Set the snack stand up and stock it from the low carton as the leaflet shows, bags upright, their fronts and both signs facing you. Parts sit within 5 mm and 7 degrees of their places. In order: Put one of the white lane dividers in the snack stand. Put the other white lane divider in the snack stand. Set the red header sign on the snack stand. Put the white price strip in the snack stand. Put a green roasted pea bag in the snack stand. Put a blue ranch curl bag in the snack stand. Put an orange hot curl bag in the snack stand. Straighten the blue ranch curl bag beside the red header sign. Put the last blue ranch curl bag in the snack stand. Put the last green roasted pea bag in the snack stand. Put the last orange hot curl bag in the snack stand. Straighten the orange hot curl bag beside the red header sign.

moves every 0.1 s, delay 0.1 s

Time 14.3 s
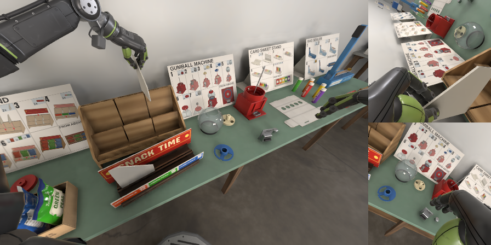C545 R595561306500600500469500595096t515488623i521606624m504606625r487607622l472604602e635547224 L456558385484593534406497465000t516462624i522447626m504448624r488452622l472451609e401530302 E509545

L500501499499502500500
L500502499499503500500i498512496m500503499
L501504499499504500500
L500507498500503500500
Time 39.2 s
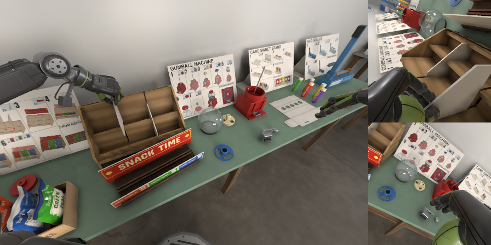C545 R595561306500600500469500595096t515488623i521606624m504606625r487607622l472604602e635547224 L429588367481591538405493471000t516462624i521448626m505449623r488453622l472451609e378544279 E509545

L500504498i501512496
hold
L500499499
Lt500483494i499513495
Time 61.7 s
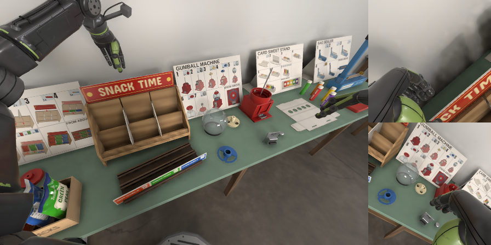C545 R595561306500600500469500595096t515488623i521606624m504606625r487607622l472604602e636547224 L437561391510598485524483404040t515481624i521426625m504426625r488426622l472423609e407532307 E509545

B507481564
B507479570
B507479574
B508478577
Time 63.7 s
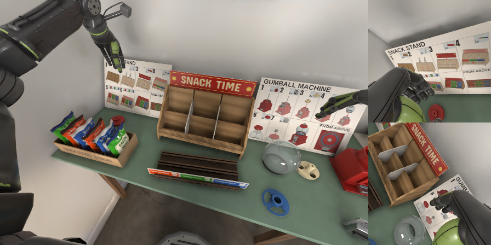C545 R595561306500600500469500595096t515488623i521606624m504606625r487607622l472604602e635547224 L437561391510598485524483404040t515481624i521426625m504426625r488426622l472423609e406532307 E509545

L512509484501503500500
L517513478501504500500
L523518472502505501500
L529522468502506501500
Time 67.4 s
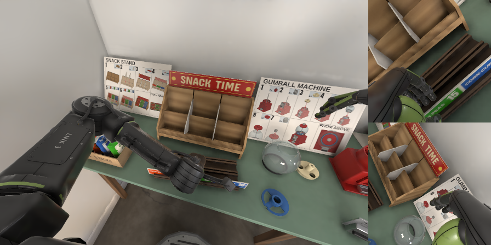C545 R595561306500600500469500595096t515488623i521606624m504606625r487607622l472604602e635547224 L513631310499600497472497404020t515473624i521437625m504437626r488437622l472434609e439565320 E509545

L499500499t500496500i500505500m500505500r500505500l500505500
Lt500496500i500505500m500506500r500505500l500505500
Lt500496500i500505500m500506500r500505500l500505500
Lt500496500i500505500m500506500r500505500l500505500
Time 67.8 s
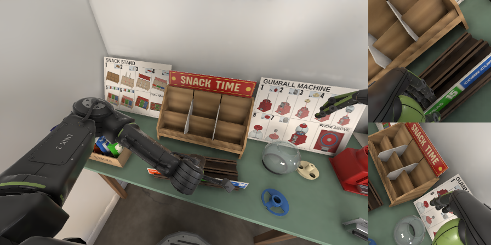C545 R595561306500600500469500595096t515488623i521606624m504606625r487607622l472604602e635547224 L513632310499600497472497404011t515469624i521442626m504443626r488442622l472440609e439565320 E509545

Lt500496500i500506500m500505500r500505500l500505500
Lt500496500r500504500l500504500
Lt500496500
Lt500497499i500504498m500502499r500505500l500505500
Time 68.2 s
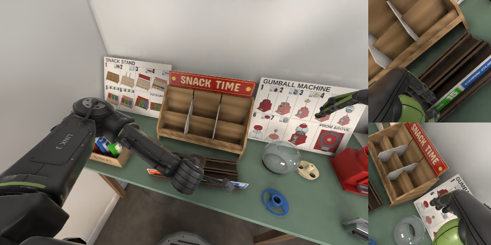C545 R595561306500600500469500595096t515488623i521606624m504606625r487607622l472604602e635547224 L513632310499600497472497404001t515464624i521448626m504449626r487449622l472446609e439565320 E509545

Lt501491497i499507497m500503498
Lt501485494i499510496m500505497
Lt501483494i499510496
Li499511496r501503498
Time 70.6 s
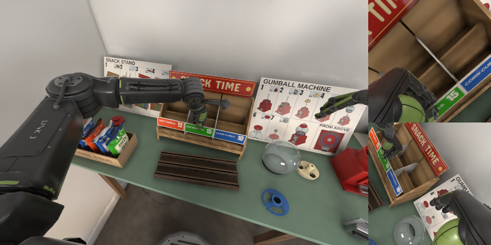C545 R595561306500600500469500595096t515488623i521606624m504606625r487607622l472604602e635547224 L518610354495599484460483410000t516463624i521449626m504450625r487453622l473451609e435549320 E509545

hold
L499500499501500499500
L499501498503500498500m500503499r501503499
L498505498504501497500
L498509499503501497500
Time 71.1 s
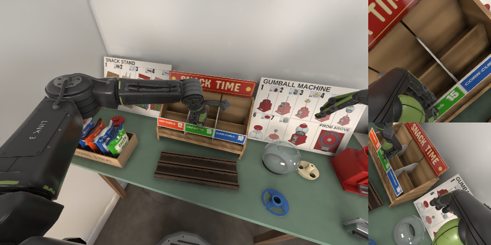C545 R595561306500600500469500595096t515488623i521606624m504606625r487607622l472604602e635547224 L518610354497599486460486409000t516462624i521449626m504450625r487453622l473451609e434549320 E509545

L498514499
L499516498
L499515498
L499514498
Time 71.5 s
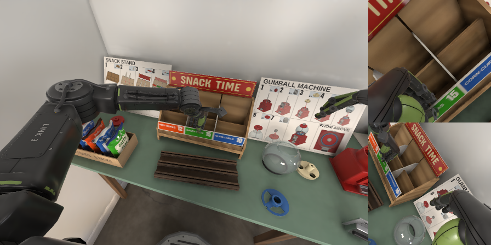C545 R595561306500600500469500595096t515488623i521606624m504606625r487607622l472604602e635547224 L518616354499599488459489409000t516463624i521449626m504450625r488453622l473451609e433553320 E509545

L499511499
L499510499
L499509498e501502500
L498508497
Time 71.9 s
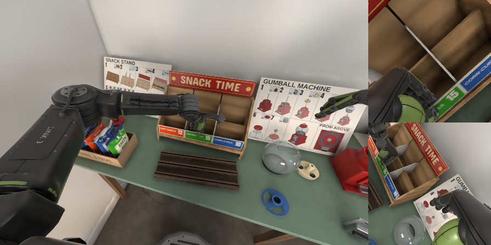C545 R595561306500600500469500595096t515488623i521606624m504606625r487607622l472604602e635547224 L518622354499599488459489410000t516463624i521449626m504450625r488453622l473451609e434556320 E509545

L499504498
L499502498
L499501499
hold
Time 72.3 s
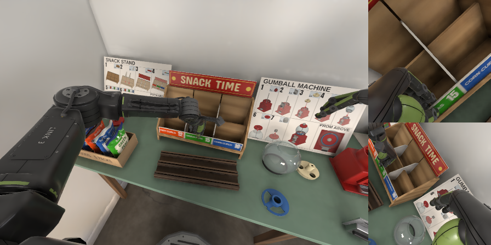C545 R595561306500600500469500595096t515488623i521606624m504606625r487607622l472604602e635547224 L518624354499599488459489409000t516463624i521449626m504451625r488453622l473451609e434557320 E509545

hold
Lt500488496i499509497m501502500r500502499
Lt500496499i500503499m500501500r500501500
Lt500501500i500499500m500499500r500499500l500499500
L499500498t500503500i500496500m499496500r500496500l500496500
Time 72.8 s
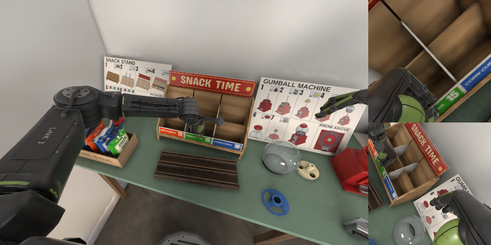C545 R595561306500600500469500595096t515488623i521606624m504606625r487607622l472604602e635547224 L518624354499599488459489409000t516464624i522449626m504451625r487453622l473451609e434557320 E509545

Lt500504499i500494500m500494500r500494500l500495500
Lt500516499i501479500m499478500r500475502l499478500
Lt500520499i501472497m500481500r500479501
Lt500512500i500473496r501485499l500484500
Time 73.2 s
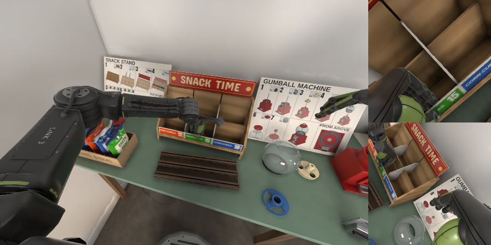C545 R595561306500600500469500595096t515488623i521606624m504606625r487607622l472604602e635547224 L518624353499599488459489409019t516473624i522440626m503438625r487439623l472438610e434557320 E509545

Lt499502500i499488498m501493500r500493498l501491499
Li499501502m501497501l501496500
Li499506503
Li500506502
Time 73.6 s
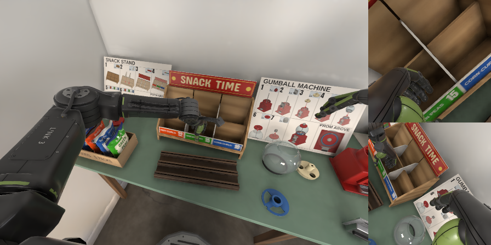C545 R595561306500600500469500595096t515488623i521606624m504606625r487607622l472604602e635547224 L518624353499599488459489409041t515481624i521421624m504428625r488428622l473425609e434557320 E509545

L499497499
L499493500
L499489501
L499482501501499500500
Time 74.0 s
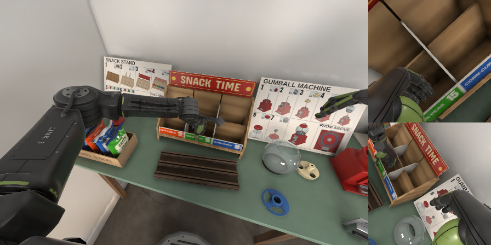C545 R595561306500600500469500595096t515488623i521606624m504606625r487607622l472604602e635547224 L518623354499599488459489409037t515480624i521427626m504427626r487427622l473425609e434556320 E509545

L498476501501498500500
L497470501501495500500
L494467500501491501500
L487471499501488501500e498481499
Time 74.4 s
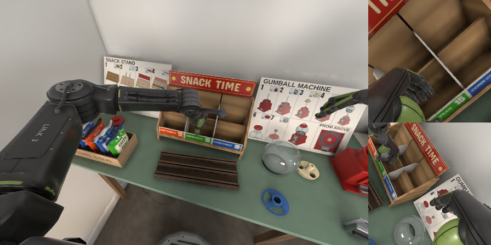C545 R595561306500600500469500595096t515488623i521606624m504606625r487607622l472604602e635547224 L518612354499599490464490407037t515480624i521427626m504427626r487427622l473425609e433550320 E509545

L480477498502485501500e495482498
L472484496502483502500
L467490495502482502500
L463493495503481502500
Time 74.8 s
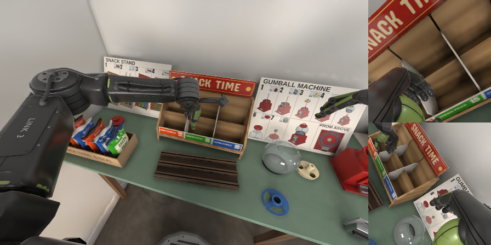C545 R595561306500600500469500595096t515488623i521606624m504606625r487607622l472604602e635547224 L510604354499600492483492402037t515480624i521427626m504427626r487427622l473425609e430545319 E509545

L462494495503481502500
L462495495502482502500
L461495495502482502500e482494493
L461495494502482502500e484494493
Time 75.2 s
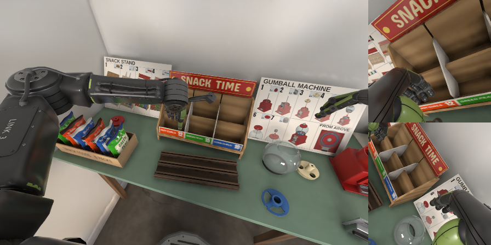C545 R595561306500600500469500595096t515488623i521606624m504606625r487607622l472604602e635547224 L494602352499600496512496401037t515480624i521427626m504427626r487427621l473425609e421543317 E509545

L462494494502482502500e485496493
L462495495502481502500e485498493
L461495495502481502500e484499492
L461494495502482502500e484498491
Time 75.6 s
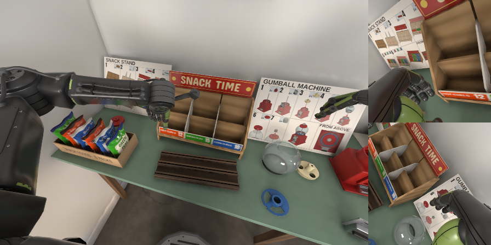C545 R595561306500600500469500595096t515488623i521606624m504606625r487607622l472604602e635547224 L478600350497600499539500408037t515480624i521427626m504427626r487427622l473425609e413542313 E509545

L462495495502482502500
L462495494502482502500e484496490
L462495494502481503500e487488490
L462494495503481503500e489482489
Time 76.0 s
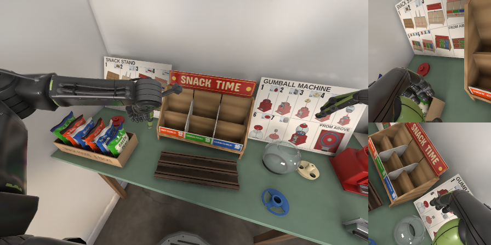C545 R595561306500600500469500595096t515488623i521606624m504606625r487607622l472604602e635547224 L460597348494600502565505424037t515480624i521427626m504427626r487427622l473425609e405539307 E509545

L462494495503482502500e490482488
L462495495502482502500e488484487
L463496495502481502500e488493489
L466499496502481502500e489502492
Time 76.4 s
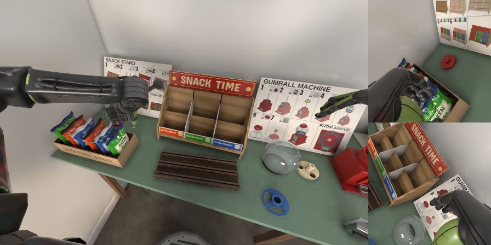C545 R595561306500600500469500595096t515488623i521606624m504606625r487607622l472604602e635547224 L445596347491600503581509442037t515480624i521427626m504427626r487427622l473425609e400533303 E509545

L470503496502482502500e491504494
L477507497502485502500
L485508498502488501500
L492508498501491501500
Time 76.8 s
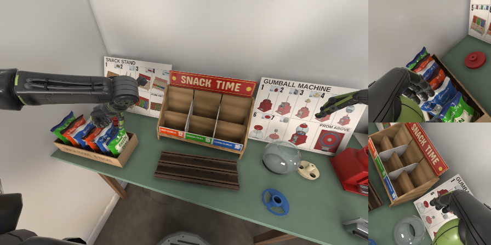C545 R595561306500600500469500595096t515488623i521606624m504606625r487607622l472604602e635547224 L433597345488599504593513465037t515480624i521427626m504427626r487427621l473425609e397534300 E509545

L497507498501494501500
L499504499
hold
hold
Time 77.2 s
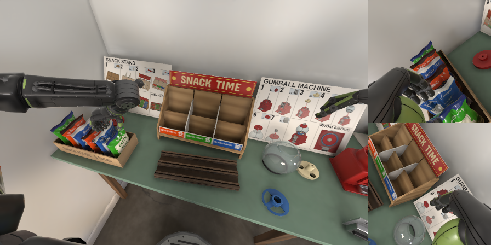C545 R595561306500600500469500595096t515488623i521606624m504606625r487607622l472604602e635547224 L431600345486599504596514475037t515480624i521427626m504427626r487427622l473425609e397536301 E509545

hold
L500503500
L500509500
L499518501499501499500
L498524502
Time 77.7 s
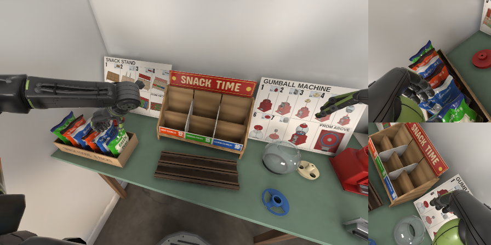C545 R595561306500600500469500595096t515488623i521606624m504606625r487607622l472604602e635547224 L431602345486599504596514475037t515480624i521427626m504427626r487427621l473425609e397537302 E509545

L496527501
L496525500
L497517499e503504503
L498509499e504502503
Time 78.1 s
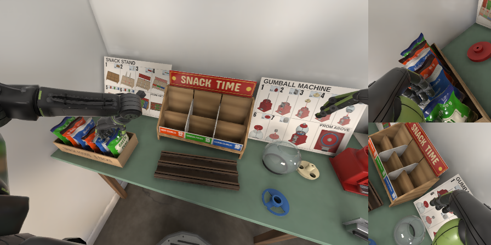C545 R595561306500600500469500595096t515488623i521606624m504606625r487607622l472604602e635547224 L430613346487599503596513474037t515480624i521427626m504427626r487427621l473425609e398542303 E509545

L499503499
L499501499
Lt500499501
hold
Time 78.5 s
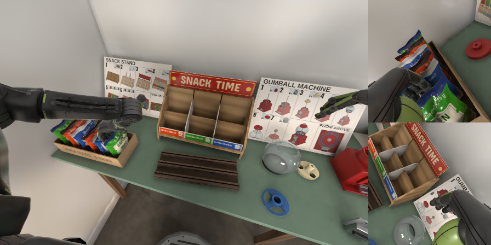C545 R595561306500600500469500595096t515488623i521606624m504606625r487607622l472604602e635547224 L430616346487599503596513474037t515480624i521427626m504427626r487427622l473425609e398543304 E509545

Lt501494501i500507500m500507500r500507500l500507500
Lt502482500i501507501m499508501r499508501l499512500
Lt502481499i501507501m499508501r499508501l500512500
Li500507500m500510499r500509500
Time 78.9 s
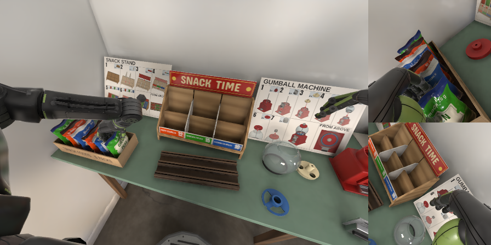C545 R595561306500600500469500595096t515488623i521606624m504606625r487607622l472604602e635547224 L429616346487599503596513474025t516472626i522432626m504433627r487433622l472433610e398543304 E509545

Lt501490498i499509499m500511498r501509499
Li499510498m501511497
Li499511498m501510497
Li500511498
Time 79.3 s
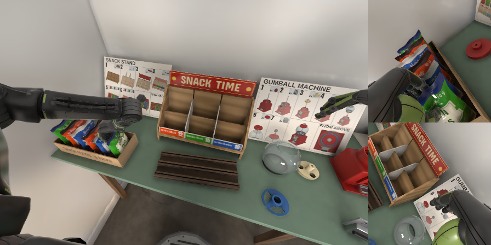C545 R595561306500600500469500595096t515488623i521606624m504606625r487607622l472604602e635547224 L429616346487599503596513473010t517466625i521438626m504441626r487442622l473438609e398543304 E509545

hold
hold
hold
hold
L500495499
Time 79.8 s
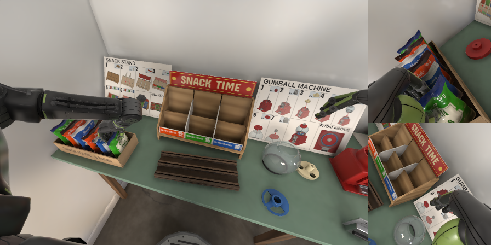C545 R595561306500600500469500595096t515488623i521606624m504606625r487607622l472604602e635547224 L429616346487599503596513473006t517466625i522445626m505445625r487442621l473438609e398543304 E509545

L500490499
L499483499
L499476499
L500468499500502500500
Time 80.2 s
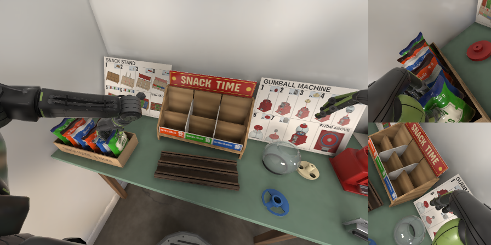C545 R595561306500600500469500595096t515488623i521606624m504606625r487607622l472604602e635547224 L429612346487599503596513473005t517465625i522445626m505446624r487443621l473438609e398542303 E509545

L500464499500505500500e494483491
L500462499500508500500
L500462499500511500500
L503466500500514500500
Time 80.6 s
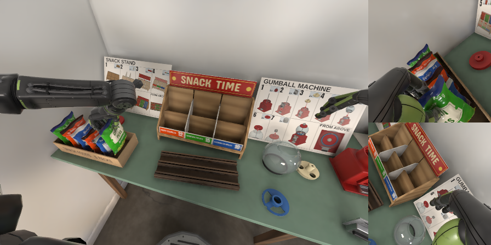C545 R595561306500600500469500595096t515488623i521606624m504606625r487607622l472604602e635547224 L430596346488599504593513465005t517465625i522445626m505446624r487443621l473438609e394534297 E509545

L507471501500516500500
L513476503500518500500
L518481505501519500500e501490497
L524487507501519500500e506490502
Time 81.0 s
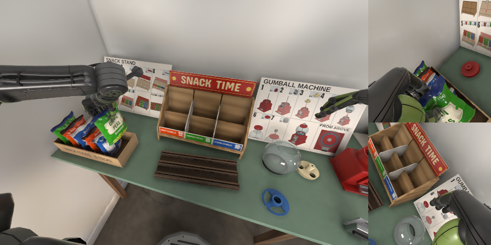C545 R595561306500600500469500595096t515488623i521606624m504606625r487607622l472604602e635547224 L433585347489599507583513446005t517465625i522445626m505446624r487443621l473438609e392531295 E509545

L528491508500518500500
L531493508500519500500
L532493509500519500500
L532494509500519499500
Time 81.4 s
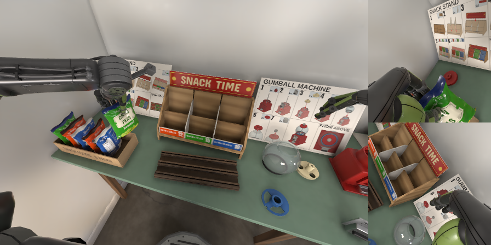C545 R595561306500600500469500595096t515488623i521606624m504606625r487607622l472604602e635547224 L447581351491599510562514423005t517465625i522445626m505446624r487443621l473438609e397528298 E509545

L531494509501518499500
L531494508501518499500e510495506
L531493508500519499500t500494499e512494506
L531493509500519500500
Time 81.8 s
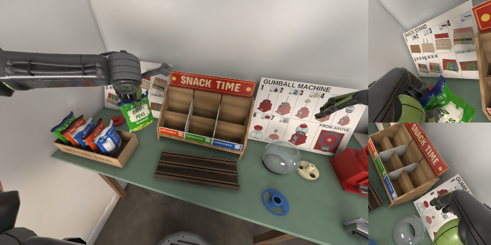C545 R595561306500600500469500595096t515488623i521606624m504606625r487607622l472604602e635547224 L461579356494599512539513409004t517465625i522445626m505446624r487443621l473438609e401526301 E509545

L531493509501519500500
L531494509501519499500
L531494509500518499500
L530494509500518499500
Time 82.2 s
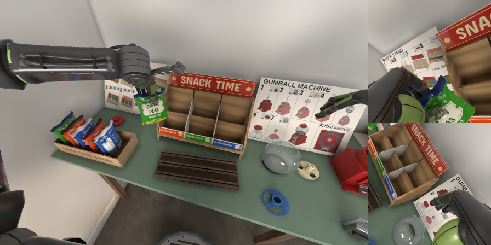C545 R595561306500600500469500595096t515488623i521606624m504606625r487607622l472604602e635547224 L473577360497599513514514402004t517465625i522445626m505446624r487443621l473438609e405525303 E509545

L531493509501519499500e512499507
L531493509501519499500e513498507
L531493508500519500500
L530494509500519500500
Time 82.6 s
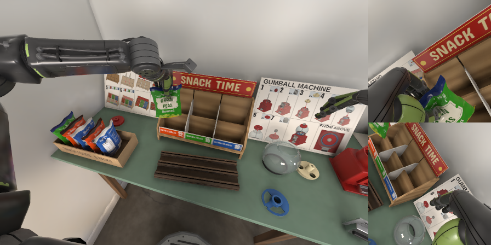C545 R595561306500600500469500595096t515488623i521606624m504606625r487607622l472604602e635547224 L489574365502599513483513402004t517465625i522445626m505446624r487443621l473438609e412525308 E509545

L530494509501518499500
L530494509501518499500
L531493509500519499500
L531493509500519499500
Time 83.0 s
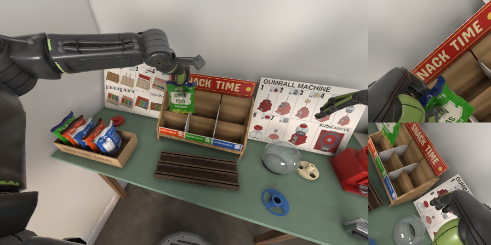C545 R595561306500600500469500595096t515488623i521606624m504606625r487607622l472604602e635547224 L501572368505599513460514409004t518464625i522445626m505446624r487443621l473438609e417527311 E509545

L530493509501518499500e522504509
L529494509501518500500e524505509
L528494509501517500500e525508509
L523495507500515499500e522509508
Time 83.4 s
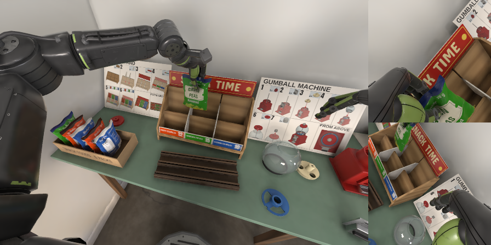C545 R595561306500600500469500595096t515488623i521606624m504606625r487607622l472604602e635547224 L517570373508599510434513426004t518464625i522445626m505446624r487443621l473438609e429529316 E509545

L518495505500512499500
L512496503501508499500
L507497501501505500500
L502498500
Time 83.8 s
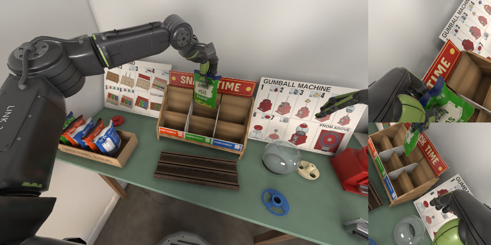C545 R595561306500600500469500595096t515488623i521606624m504606625r487607622l472604602e635547224 L524568375510599509424514437004t518464625i522445626m505446624r487443621l473438609e435532318 E509545

hold
hold
L499499499
hold
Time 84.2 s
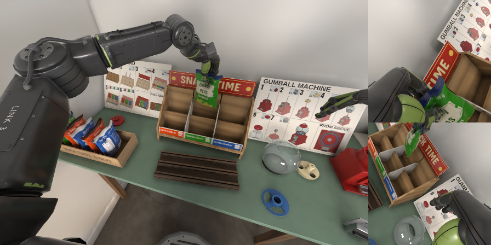C545 R595561306500600500469500595096t515488623i521606624m504606625r487607622l472604602e635547224 L525568376510599509423514438004t518464625i522445626m505446624r487443621l473438609e435532318 E509545

hold
hold
hold
hold
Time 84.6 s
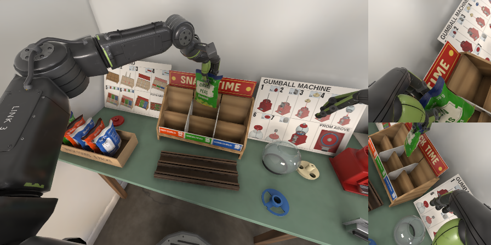C545 R595561306500600500469500595096t515488623i521606624m504606625r487607622l472604602e635547224 L525568376510599509423514438004t518464625i522445626m505446624r487443621l473438609e435532318 E509545

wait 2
L499498497501501500500
L499498495502501500500
L500498494504502501500
L502500495505502502500
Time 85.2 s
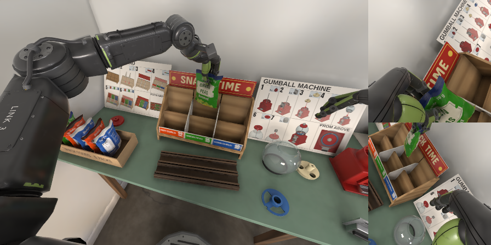C545 R595561306500600500469500595096t515488623i521606624m504606625r487607622l472604602e635547224 L525568375510599511422515439004t518464625i522445626m505446624r487443621l473438609e434531317 E509545

L503506499504502501500
L503511504502501501500
L501516508
L500517508501500500500
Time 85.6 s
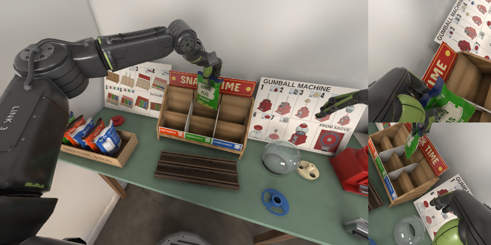C545 R595561306500600500469500595096t515488623i521606624m504606625r487607622l472604602e635547224 L527571375508598515421516441004t518464625i522445626m505446624r487443621l473438609e436533318 E509545

L497517505501499499500
L495514502500498500500
R498498498 L495512502500495500500
L496512503500491500500e504497500
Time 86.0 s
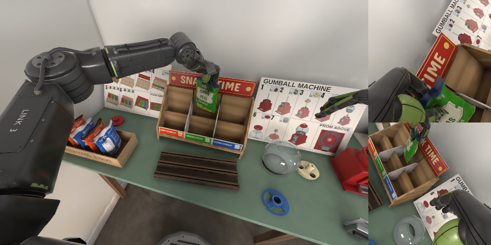C545 R595561306500600500469500595096t515488623i521606624m504606625r487607622l472604602e635547223 L526578378508598516421516440004t518464625i522445626m505446624r487443621l473438609e436536319 E509545

L499512503500487500500
L503512503500484500500
L504514502500483500500
L503514502501483500500
